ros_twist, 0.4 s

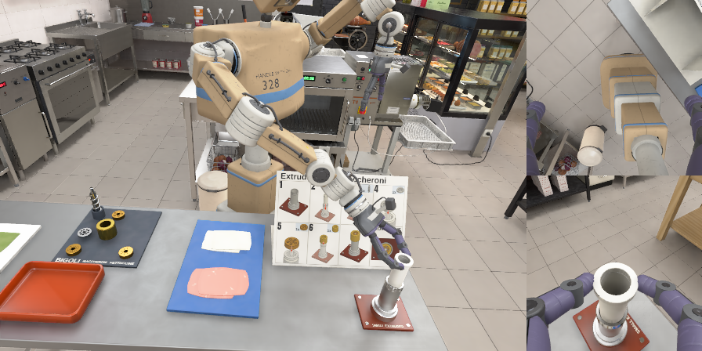R 683 -272 211, 85 0 -53, 1 -100 1, 35, tips 0 -25 145, 0 27 146. L 393 115 436, 0 0 -100, 0 -100 0, 126, tips 0 75 146, 0 -74 147. Base. Camera 735 -926 766, -51 68 -53, 78 62 6

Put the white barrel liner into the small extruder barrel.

right_twist: {linear: {x: 0.001, y: 0.000, z: -0.116}, angular: {x: 0.02, y: -0.01, z: 0.00}}
right_gripper: {position: 0.020}
right_thumb: {thumb_x: 0.000, thumb_y: 0.000, thumb_z: 0.000}
right_index: {index_x: 0.000, index_y: 0.000, index_z: 0.000}
left_twist: {linear: {x: 0.000, y: 0.000, z: 0.000}, angular: {x: 0.00, y: 0.00, z: 0.00}}
left_gripper: {position: 0.126}
left_thumb: {thumb_x: 0.000, thumb_y: 0.000, thumb_z: 0.000}
left_index: {index_x: 0.000, index_y: 0.000, index_z: 0.000}
cmd_vel: {linear: {x: 0.000, y: 0.000}, angular: {z: 0.000}}
